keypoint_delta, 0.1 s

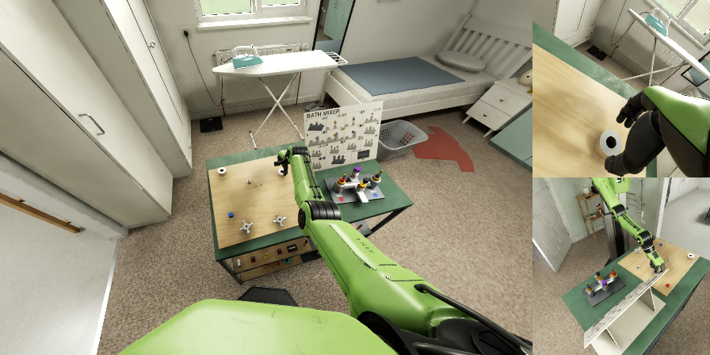R 83 671 567, 0 100 0, -20 0 98, 54, tips 15 12 124, 24 81 126, 6 82 125, -10 41 66. Base. Camera 734, 0 80 60, 100 0 0

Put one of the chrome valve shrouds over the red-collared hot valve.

R500500499499499506500499497t500500500m500499500r500500500 B500500500
